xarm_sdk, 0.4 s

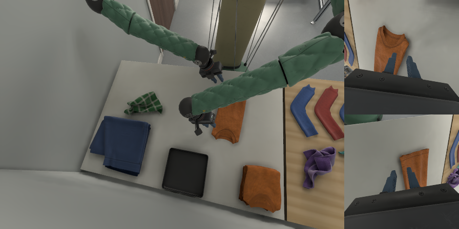R 509 -89 68, 4 52 -85, -1 85 52, 29. L 779 -99 71, 1 50 -87, -1 -87 -50, 28. Base. Camera 1038 -136 881, -32 -19 -93, -21 97 -13
right.set_servo_cartesian([509.3, -89.4, 67.8, 148.6, 2.1, 179.2])
right.set_gripper_position(224)
left.set_servo_cartesian([779.0, -98.7, 70.7, -150.1, -0.5, -0.8])
left.set_gripper_position(220)
base.move(0.0, 0.0, 0.0)

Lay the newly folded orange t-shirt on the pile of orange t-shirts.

right.set_servo_cartesian([515.9, -100.0, 86.9, 151.1, 5.9, 189.1])
left.set_servo_cartesian([781.5, -75.4, 97.1, -154.5, -1.6, 9.8])
